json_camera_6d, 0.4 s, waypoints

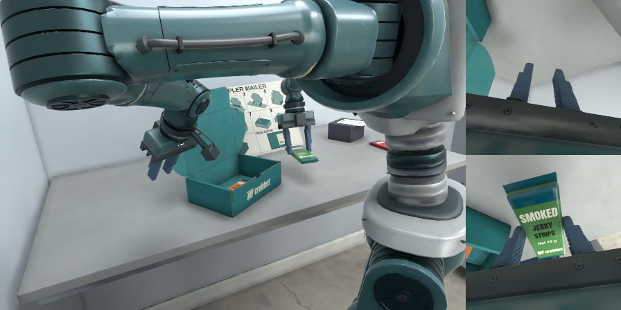R 216 -18 1021, 12 99 6, 98 -13 17, 56. L -159 34 686, -39 67 64, -64 30 -71, 30. Base. Camera 421, -7 -94 -33
{"right": {"position": [0.216, -0.018, 1.021], "rotation": [-0.180, -0.041, 0.983, 0.976, -0.134, 0.173], "gripper": 0.056}, "left": {"position": [-0.159, 0.034, 0.686], "rotation": [0.664, 0.681, -0.309, -0.640, 0.304, -0.706], "gripper": 0.030}, "base": [0.000, 0.000, 0.000]}

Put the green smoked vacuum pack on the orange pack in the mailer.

{"right": {"position": [0.101, -0.053, 0.961], "rotation": [0.278, -0.056, 0.959, 0.961, 0.027, -0.277], "gripper": 0.052}, "left": {"position": [-0.159, 0.034, 0.686], "rotation": [0.664, 0.681, -0.309, -0.640, 0.304, -0.706], "gripper": 0.030}, "base": [0.000, 0.000, 0.000]}
